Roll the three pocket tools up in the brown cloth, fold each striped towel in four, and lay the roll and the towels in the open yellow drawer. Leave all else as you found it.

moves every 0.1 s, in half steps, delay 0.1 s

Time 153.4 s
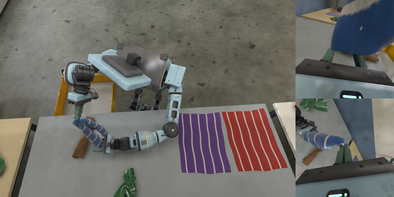C563 R415678315474562426479422441002e381696389 L401770301402522498498500600054e528766325

L500500500500500500487
hold
hold
hold
L500500500500500500486
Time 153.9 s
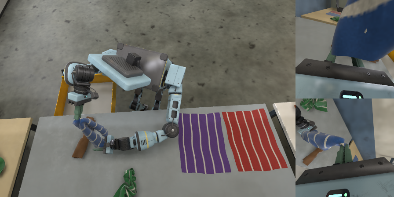C563 R415678315474562426479422441002e381696389 L401770301402522498498500600041e528766325

hold
hold
hold
L500500500500500500487
hold
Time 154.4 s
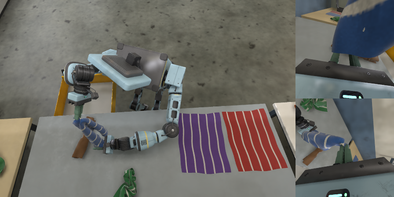C563 R415678315474562426479422441002e381696389 L401770301402522498498500600014e528766325

hold
hold
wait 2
L500500500500500500486
hold
hold
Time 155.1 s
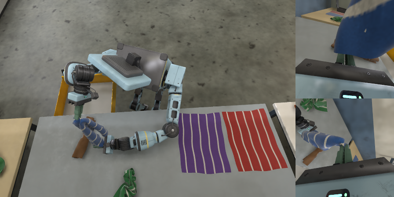C563 R415678315474562426479422441002e381696389 L401770301402522498498500600002e528766325

hold
hold
hold
hold
hold
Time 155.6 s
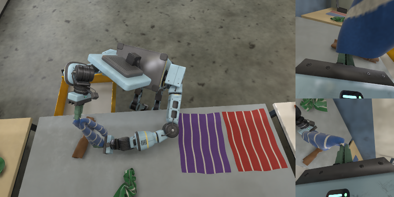C563 R415678315474562426479422441002e381696389 L401770301402522498498500600002e528766325

hold
hold
hold
R495506503 L523494495e525488494
R490512506502500499500 L549488491e550488493
R486518511503500498500 L573484485
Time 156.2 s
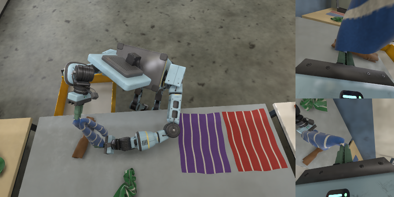C563 R414679315474563426479422441002e380696389 L406769300402522498498500600002e533765324

R482522513504500500500 L588482482500500500500
R477524517504500500500 L597476482
R477526517 L598472483
R478528514503500498500 L589470484e575490510
R480528513503500498500 L577468487499500498500
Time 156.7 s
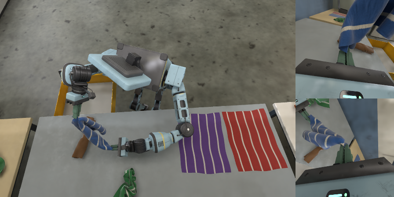C563 R409686319475565428478424439002e372701391 L431762295402522498498500600002e555764325

R481526512505498497500 L562462490494498490500
R484524512504498495500 L551458494487496480500
R484524512504496491500 L545448496482494476500
R483526511504496491500 L546440497481494474500
R483526511504496491500 L544430498480494472500
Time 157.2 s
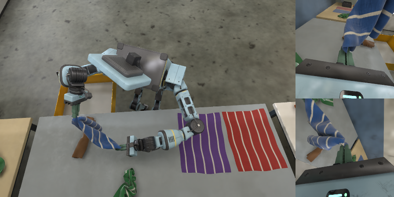C563 R404693322480568430475427436002e366707393 L446750294408537490495513599002e566749326

R485526510504498491500e475516516 L542424500480492472500e514418500
R485526510504498491500e473510524 L539416502480492472500e508418502
R486526511504496491500e473506529 L537412503483494473500e499422506
R488526510504496491500e474512523 L533410503483494473500e489424509
R488528507504496491500 L531412504480494472500e485422510
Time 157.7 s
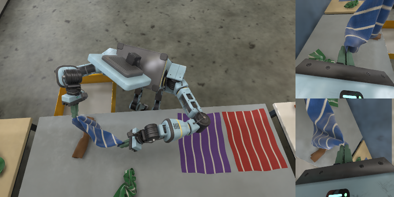C563 R400700325488572431471432433002e359711399 L456728294421556477494532595002e567728327

R492530505502496492500 L527414505480494472500
R494530506502498492500 L520416506481492474500
R496530505504498491500 L516422507480492475500
R501532502504496488500 L511428507479494473500
R506538499504496483500 L504430507477494474500
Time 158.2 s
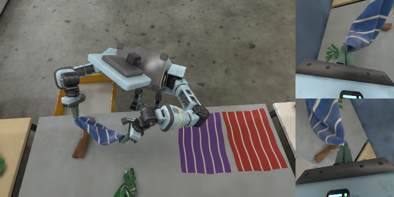C563 R399708326497574433467436430002e354717401 L462706296438568460499550587002e560710330

R510540496503498479500 L498430508476494477500e454452513
R516544495503498475500 L496430512475494478500e446464508
R519548493503496475500 L494432513475494478500e446462512
R521550492503496475500 L492432514475494478500e454450524
R521548492503496475500 L491434515475494478500
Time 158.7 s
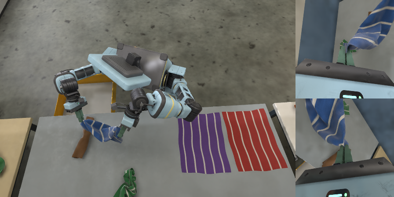C563 R403721324516575436456447427002e350728403 L461687299455568441507568573002e547697335

R521546492503498475500e492548498 L490438514475494478500e457456529
R521540492504498476500 L491446513475496478500e454468521
R517534494504496476500 L495456508475496478500e463474521
R514524496502496477500 L498466504476494480500
R508512497502498485500 L498480504485496488500
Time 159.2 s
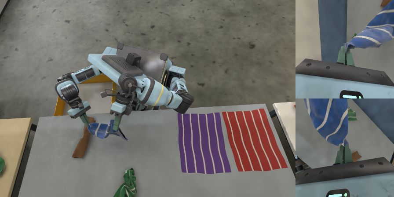C563 R408730323534572439448460424002e348739403 L459674302472559425518580557002e536688341

R502502499
hold
hold
L500500500
hold
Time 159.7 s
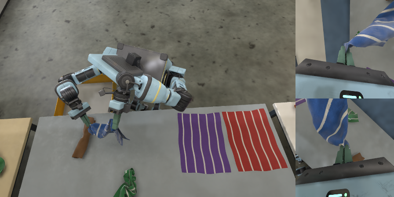C563 R408731323536571440447462424002e348740403 L459673302473558423519581555002e536687342

hold
hold
hold
hold
hold
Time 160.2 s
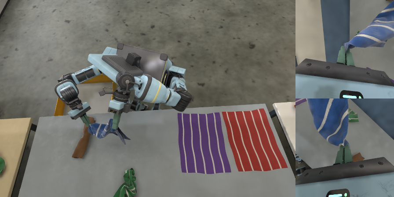C563 R408731323536571440447462424002e348739403 L459673302473559424519581555002e536687342

hold
R500500500500500500522
hold
hold
hold
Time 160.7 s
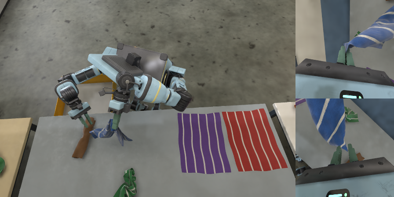C563 R408731323536571439448462424024e348739403 L459673302473559424519581555002e536687342

R500500500500500500525
hold
hold
hold
R500502500499500494500 L500498500
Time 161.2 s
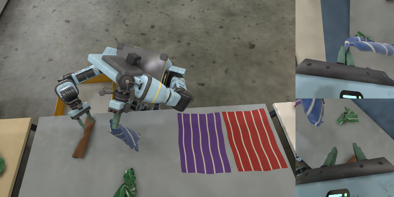C563 R408731323536571439448462424049e348739403 L459673302473559424519581555002e536687342

R501504502497498481500 L500496500
R499508506495498470500 L498492501
R495514508495496465503 L496488500
R493522511496496467500 L494484501
R490526514496496467500 L495482503
